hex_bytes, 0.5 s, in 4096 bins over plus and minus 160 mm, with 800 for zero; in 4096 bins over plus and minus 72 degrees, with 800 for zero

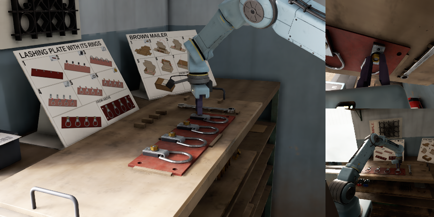R 112 318 1148, 1 100 0, -7 0 100, 16. Base. Camera 1187, 0 26 96, 100 2 0

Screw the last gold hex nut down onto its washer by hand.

7A87D88037FE801DDAFFF800800800
